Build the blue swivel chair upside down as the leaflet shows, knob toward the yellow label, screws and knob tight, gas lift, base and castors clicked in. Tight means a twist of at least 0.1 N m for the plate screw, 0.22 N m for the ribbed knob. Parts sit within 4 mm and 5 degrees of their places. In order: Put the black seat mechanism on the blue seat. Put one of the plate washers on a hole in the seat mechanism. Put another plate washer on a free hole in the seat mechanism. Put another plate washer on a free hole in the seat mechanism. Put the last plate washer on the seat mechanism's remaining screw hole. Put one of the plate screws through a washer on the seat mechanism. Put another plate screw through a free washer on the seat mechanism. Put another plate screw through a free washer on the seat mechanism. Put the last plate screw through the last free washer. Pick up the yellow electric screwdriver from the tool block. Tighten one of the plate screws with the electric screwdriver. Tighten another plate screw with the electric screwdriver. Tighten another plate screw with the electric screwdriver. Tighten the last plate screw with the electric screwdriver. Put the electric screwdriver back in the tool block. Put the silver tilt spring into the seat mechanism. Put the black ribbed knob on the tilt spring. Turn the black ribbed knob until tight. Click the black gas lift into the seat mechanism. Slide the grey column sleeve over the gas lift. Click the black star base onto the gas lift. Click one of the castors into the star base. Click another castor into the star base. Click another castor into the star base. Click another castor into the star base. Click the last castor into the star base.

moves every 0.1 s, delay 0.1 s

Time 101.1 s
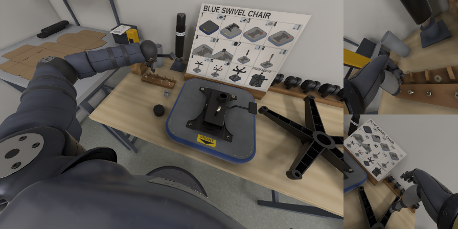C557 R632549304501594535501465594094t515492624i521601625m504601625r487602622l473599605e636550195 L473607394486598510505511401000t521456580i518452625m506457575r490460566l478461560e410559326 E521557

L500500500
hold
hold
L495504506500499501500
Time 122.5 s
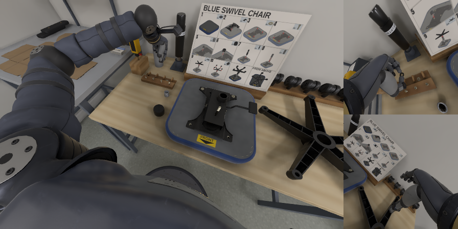C557 R632549304501594535501465594094t515492624i521601625m504601625r487602622l473599605e636551195 L491583384500600500473500404003t518467607i519442607m507456564r490458558l478459553e412552328 E521557

L519485481499519499500
L519485481500519499500
L518484481500518500500
L518484480500518500500
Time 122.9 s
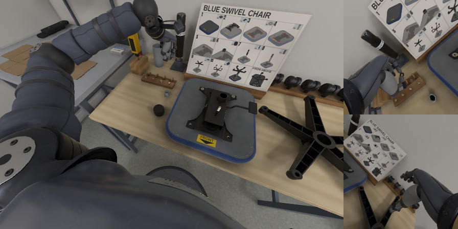C557 R632549304501594535501465594094t515492624i521601625m504601625r487602622l473599605e636551195 L499577375500600500448500415003t518467607i519442607m507456564r490458558l478459553e412551328 E521557

L518485480500518500500e507494503
L518485480500518500500e507492503
L518485481499518500500
L518485481499519499500
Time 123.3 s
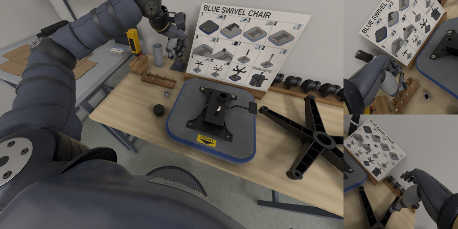C557 R632549304501594535501465594094t515492624i521601625m504601625r487602622l473599605e636551195 L507570367500600500427500432003t518467607i519442607m507456564r490458558l478459553e415548329 E521557

L519485480500519499500
L518487480500518500500
L517491479500518500500
L517495478500518500500
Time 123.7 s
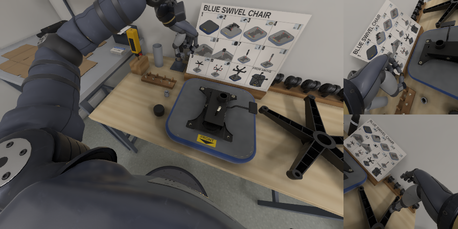C557 R632549304501594535501465594094t515492624i521601625m504601625r487602622l473599605e636551195 L515564358500600500411500455003t518467607i519442607m507456564r490458558l478459553e420546332 E521557

L517499476499518500500
L516503475499518500500
L516505475500518500500
L516506474500519500500
